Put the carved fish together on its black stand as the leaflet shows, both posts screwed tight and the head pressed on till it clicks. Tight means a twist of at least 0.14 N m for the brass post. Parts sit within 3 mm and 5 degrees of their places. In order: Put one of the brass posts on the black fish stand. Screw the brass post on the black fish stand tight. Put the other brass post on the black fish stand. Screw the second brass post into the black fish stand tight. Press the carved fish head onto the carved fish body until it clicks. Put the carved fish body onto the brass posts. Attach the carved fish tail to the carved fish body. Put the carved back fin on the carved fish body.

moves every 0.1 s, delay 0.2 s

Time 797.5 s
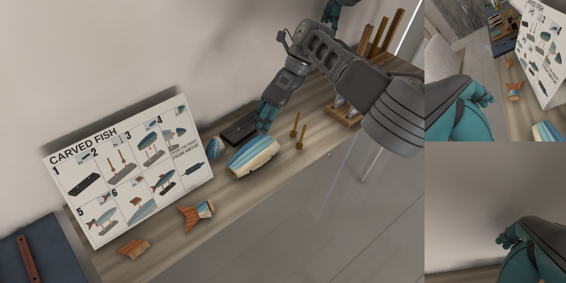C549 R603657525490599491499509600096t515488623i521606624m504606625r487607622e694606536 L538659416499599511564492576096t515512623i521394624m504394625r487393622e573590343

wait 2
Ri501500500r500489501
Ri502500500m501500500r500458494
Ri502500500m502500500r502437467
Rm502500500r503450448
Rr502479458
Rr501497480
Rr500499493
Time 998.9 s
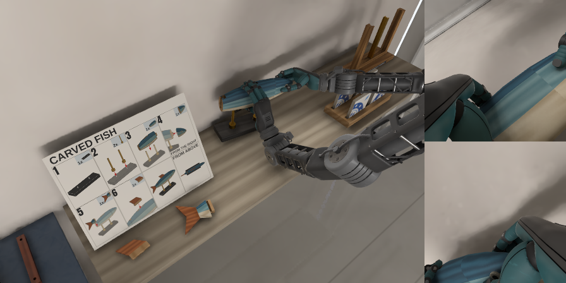C549 R560690484411521460458498591030t516525624i521570625m505570625r487566621e700666467 L532691472446504584501600497092t516511623i521404625m504404626r488408622e580653371

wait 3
Rt501522494i499487497m500493498r500497499 Lt500478504i499513501m500509500r500503500
Rt501500500i500499500m500499500r500499500 Lt499500500i500501500m500501500r500500501
Rt500498500i500502500m500502500r500502500 Lt500502499i500498500m500498500r500498500
Rt500497500i500504500m500504500r500505500 L500502500t500504497i500496500m500496500r500496500
Rt499490499i500511500m500511500r500511500 Lt500509495i500488497m500484496r500487499
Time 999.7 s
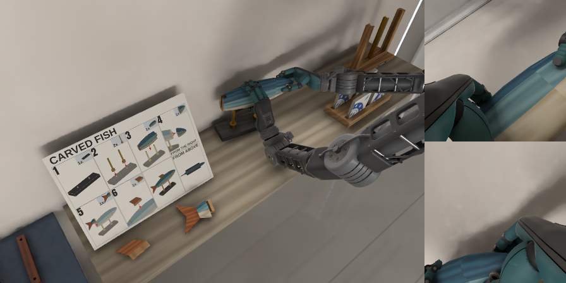C549 R561691484411521460459498591034t516522624i521571626m504570625r487567621e701666467 L532691472446504584501600497096t516513623i521402625m504403626r488406622e581653371

Rt499489500i500510500r500512500 Lt496511494i500483494m500482495r500479495
R500500500t499494500i500504500m500505500r500508500 Lt499504498i500486494m500488496r500484495
Lt500499500i500496497m500497498
Rt500502500 Li500502500m500501500r500499499
hold
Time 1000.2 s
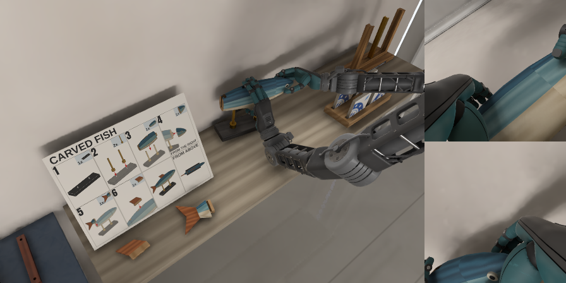C549 R561691485411521460459498591053t515512624i521580626m504581625r487579621e701666467 L532691472446504584501600497096t514522618i521384619m504385621r488386618e581653371

hold
hold
L504500494
L508500488
L511500482
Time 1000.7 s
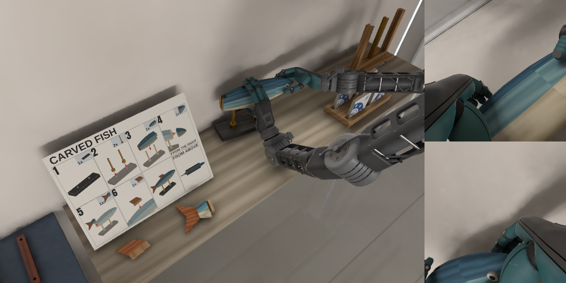C549 R561691485411521460459498591051t515514624i521579626m504580625r487580621e701666467 L532691472446504584501600497096t515520619i521386620m504386621r488386617e581653370

L513500480
L514499478
L515499477
L510500485
L503500495
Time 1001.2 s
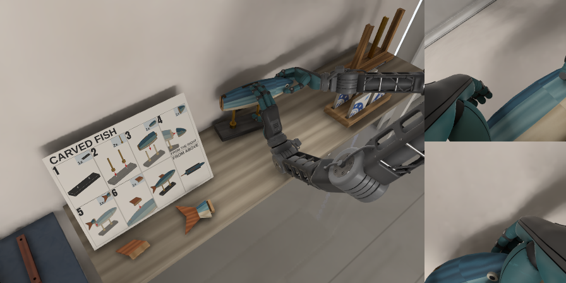C549 R561691485411521460459498591051t515514624i521579626m504580625r487580621e701666467 L539691462446504584502600496096t515520619i521387620m504386621r488386617e581653356

hold
hold
hold
Lt500499501i501501501r500502501
L500500500t500497502i502504502m501502501r499522503
